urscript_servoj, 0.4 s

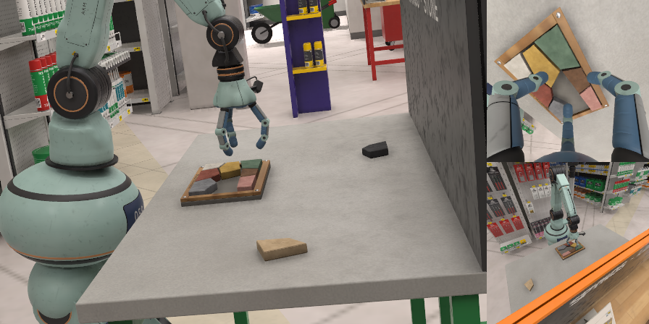R joints 3 5 132 1 34 58, 320 -14 86, 0 0 -100, 48 -88 0, 69, tips 0 -43 146, 36 21 146, -37 21 146. Torso joints 255. Base. Camera 575 -1773 485, -14 96 -24, 99 11 -13
servoj([0.0440, 0.0852, 2.3093, 0.0163, 0.5904, 1.0109])
rq_move(131)
set_thumb([0.000, -0.043, 0.146])
set_index([0.036, 0.021, 0.146])
set_middle([-0.037, 0.021, 0.146])
set_torso([0.255])
set_base([0.000, 0.000, 0.0000])

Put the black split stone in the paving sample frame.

servoj([0.0311, 0.1071, 2.2794, 0.0126, 0.5986, 1.0095])
rq_move(118)
set_thumb([0.000, -0.047, 0.146])
set_index([0.041, 0.024, 0.146])
set_middle([-0.041, 0.024, 0.146])
